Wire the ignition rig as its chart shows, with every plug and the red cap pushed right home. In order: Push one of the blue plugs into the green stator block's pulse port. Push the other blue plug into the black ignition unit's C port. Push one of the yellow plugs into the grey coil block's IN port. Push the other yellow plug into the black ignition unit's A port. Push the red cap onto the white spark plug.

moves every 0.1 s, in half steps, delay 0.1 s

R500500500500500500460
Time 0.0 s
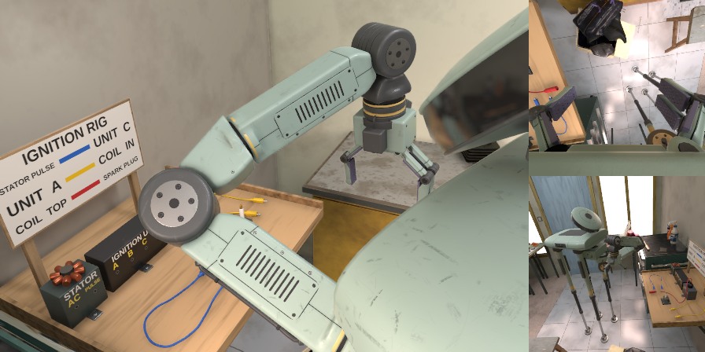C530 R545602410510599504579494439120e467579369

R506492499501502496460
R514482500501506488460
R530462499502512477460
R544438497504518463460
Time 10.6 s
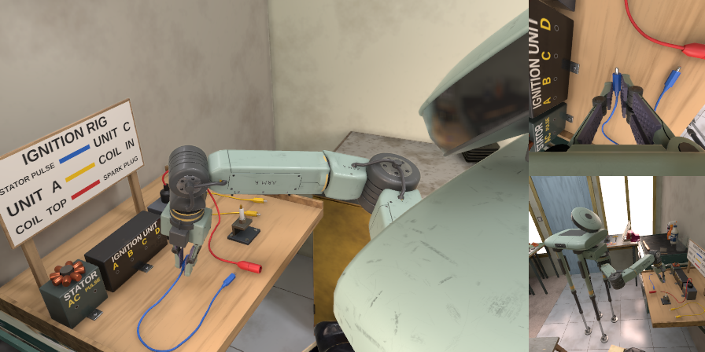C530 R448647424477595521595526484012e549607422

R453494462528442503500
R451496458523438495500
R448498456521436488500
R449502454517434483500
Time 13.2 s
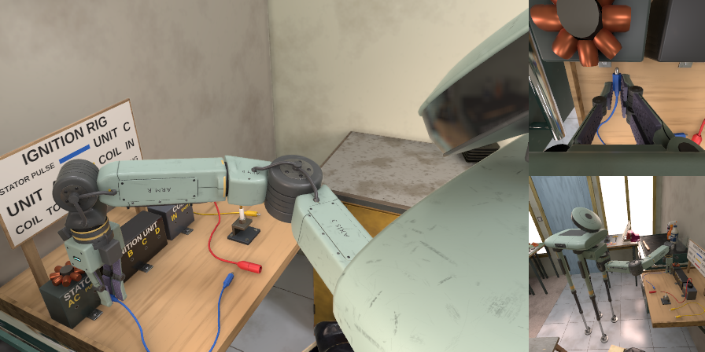C530 R415649406499600500548500588012e506601415

R482500512
R482500512
R481500509
R480500510
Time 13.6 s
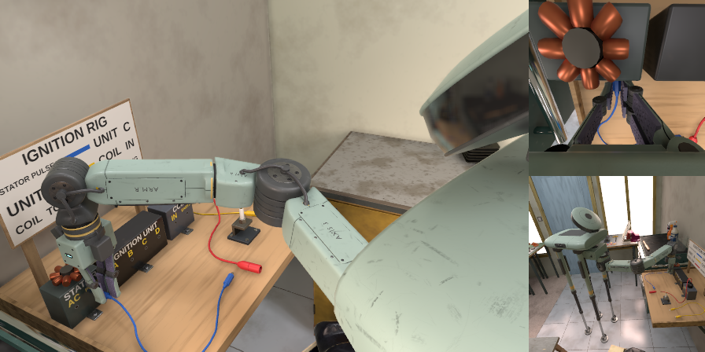C530 R411649408501600500548500588012e500601412

R479500512
R480500510
R483500510
hold
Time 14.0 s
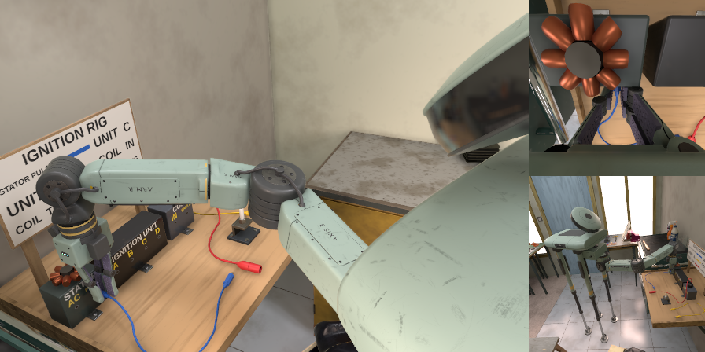C530 R410649408503600499548500588012e498601411

hold
R492500504
R501500498
R501500498
R501498498
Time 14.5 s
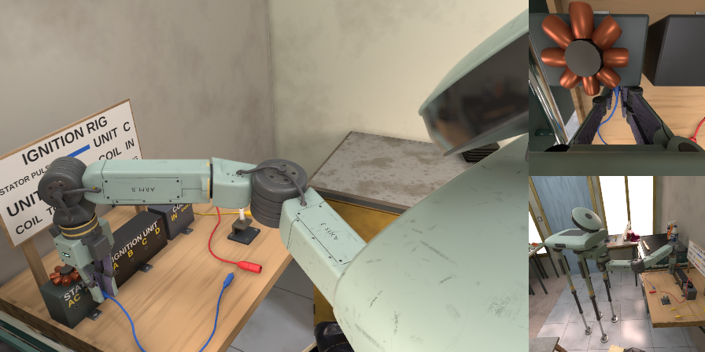C530 R410649408501600500548500588012e499601412

R501498498
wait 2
R498498499
R497498500
hold
R497498500500500500514
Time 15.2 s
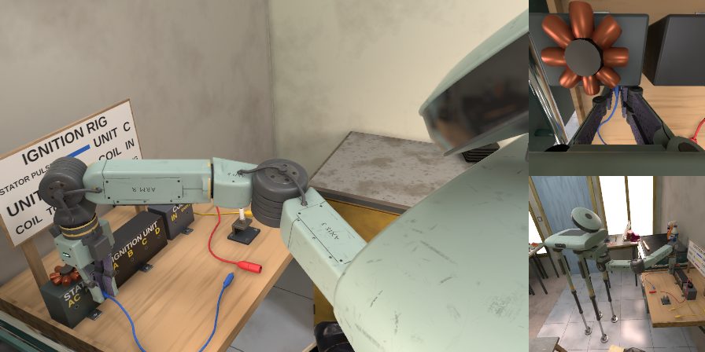C530 R410649408500600500548500588012e499601412

hold
hold
hold
hold
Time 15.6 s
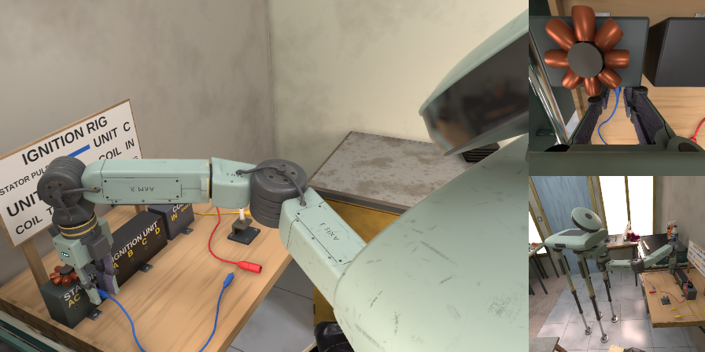C530 R410648408501600500548500588026e499601411

hold
R503492500500500500504
R506482499
R511472498502504504500
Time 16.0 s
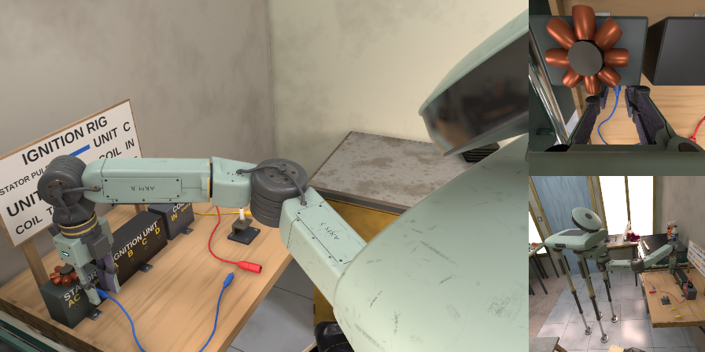C530 R410647408500600500548500588029e499601411

R520466500506510509500
R533466502510520517500
R543470506513530526500
R550480509516538536500e607494532
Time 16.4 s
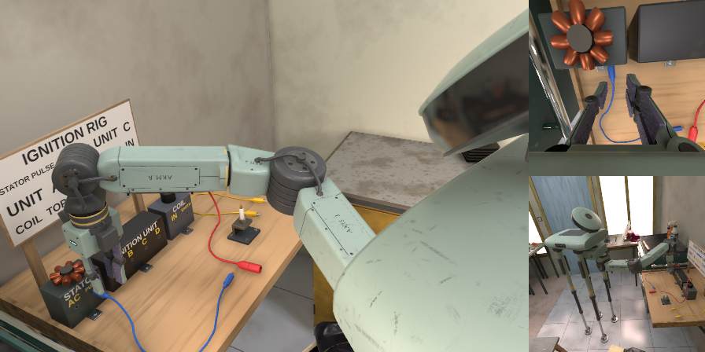C530 R416641408491599506557500582030e507597414

R556488511515544540500
R563494511509548539500
R570496513504550535500
R580500512496556529500
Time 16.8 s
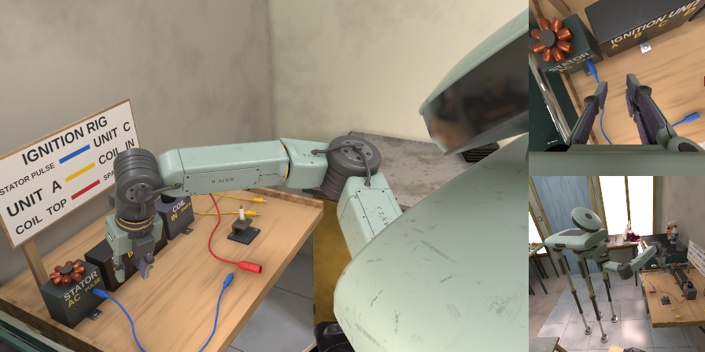C530 R428638411468592523580513559030e531596420

R587504513488560523500
R596508514482566519500
R597510515478566514500
R599516516476568510500e580518488
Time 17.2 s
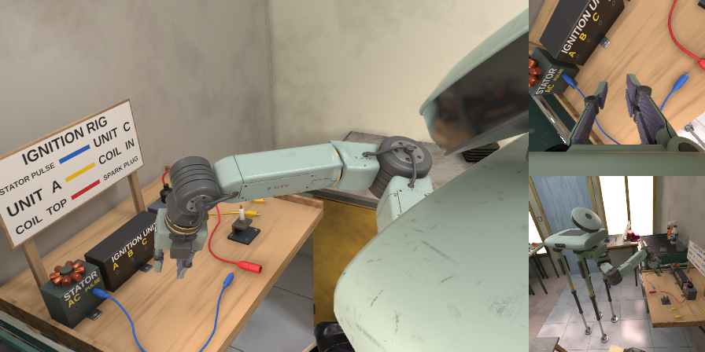C530 R448639413465588531593532517030e553598420

R596518514473566507500e569522485
R587520513473562503500
R573518511477554501500
R553514508484540498500
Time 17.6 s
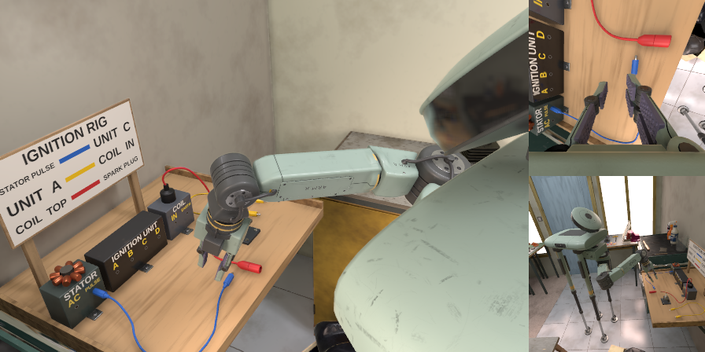C530 R467643416474592529588536467030e569602417

R531510505490524497500
R516506502494512498500
hold
hold
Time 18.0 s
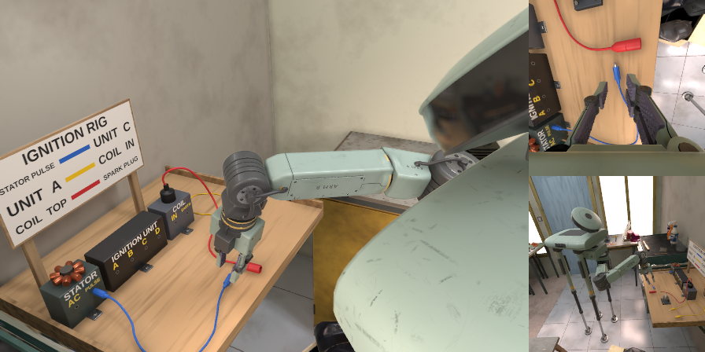C530 R473644417478594527581532451030e574602415

hold
hold
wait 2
R498504503498498496500
R495508504493494493500
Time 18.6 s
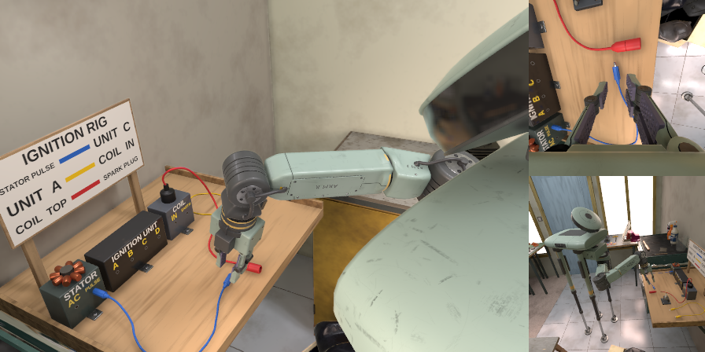C530 R473644417479594526582532452030e574602415

R493514507488490486500
R491522509484486481500
R489526512481482479500
R489530512476480478500
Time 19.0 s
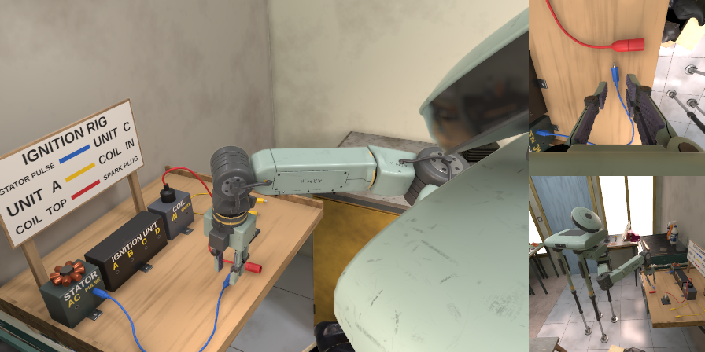C530 R471648419488598515588518457030e569602417

R490530510478484482500
R493528507485488487500
R495524504493492493500
R497520500497496498500
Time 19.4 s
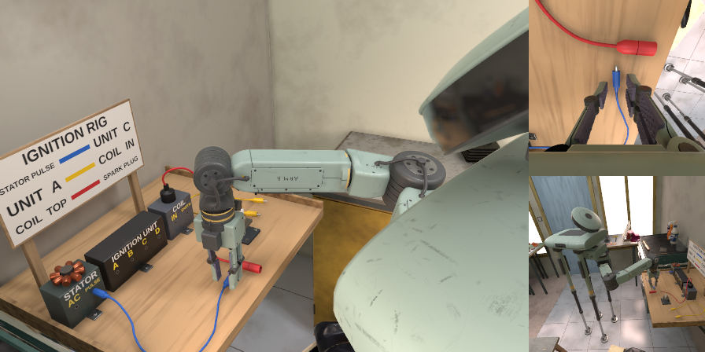C530 R469654421499600501594501466030e560605420

R500514500
R500508500500500500470
hold
hold
